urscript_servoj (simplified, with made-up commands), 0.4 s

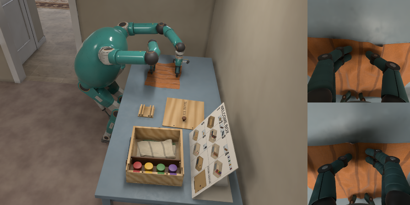R joints 128 49 -84 124 97 -80 13, 378 -22 17, 2 1 -100, 3 100 1, 32, tips 0 -25 145, 12 24 146, -12 24 147. L joints 129 30 -88 66 -77 84 -29, 580 -30 17, -1 1 -100, -1 -100 -1, 32, tips 0 25 145, 12 -23 146, -12 -25 146. Torso joints 328. Base. Camera 570 -1727 1090, -8 77 -63, 99 13 4
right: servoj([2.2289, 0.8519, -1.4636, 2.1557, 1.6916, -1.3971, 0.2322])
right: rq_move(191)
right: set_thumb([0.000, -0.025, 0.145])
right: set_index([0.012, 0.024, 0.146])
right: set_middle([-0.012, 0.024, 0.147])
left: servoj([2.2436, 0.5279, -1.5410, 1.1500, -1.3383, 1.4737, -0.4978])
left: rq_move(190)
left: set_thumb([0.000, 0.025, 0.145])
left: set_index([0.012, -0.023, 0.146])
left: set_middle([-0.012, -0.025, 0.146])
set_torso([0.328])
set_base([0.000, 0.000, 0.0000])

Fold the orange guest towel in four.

right: servoj([2.2229, 0.8511, -1.4692, 2.1582, 1.6844, -1.3930, 0.2345])
right: rq_move(244)
right: set_thumb([0.000, -0.012, 0.142])
right: set_index([0.012, 0.012, 0.144])
right: set_middle([-0.012, 0.013, 0.144])
left: servoj([2.2400, 0.5258, -1.5439, 1.1491, -1.3392, 1.4733, -0.4978])
left: rq_move(255)
left: set_thumb([0.000, 0.008, 0.140])
left: set_index([0.012, -0.010, 0.143])
left: set_middle([-0.012, -0.011, 0.143])
